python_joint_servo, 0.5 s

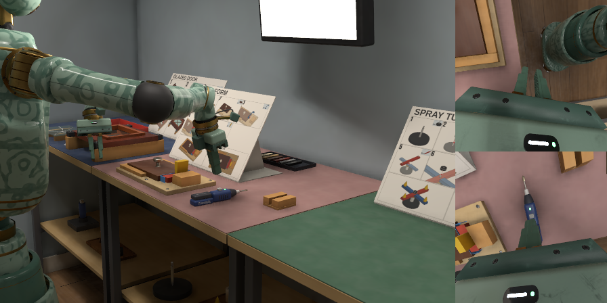R joints 82 63 -81 104 97 -90 73, 526 -346 93, 25 -2 -97, -7 -100 0, 0. L joints 71 51 -81 122 107 -84 -17, 375 128 60, -11 -36 -93, -95 32 -1, 15. Torso joints 291. Base. Camera -320 -1521 486, 59 78 -23, 80 -60 1
right.servo_j([1.426, 1.100, -1.417, 1.813, 1.689, -1.566, 1.275])
right.gripper.move(0.000)
left.servo_j([1.246, 0.884, -1.412, 2.130, 1.859, -1.466, -0.293])
left.gripper.move(0.015)
torso.move(0.291)
base.move(0.000, 0.000, 0.000)

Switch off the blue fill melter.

right.servo_j([1.358, 1.036, -1.420, 1.694, 1.612, -1.472, 1.190])
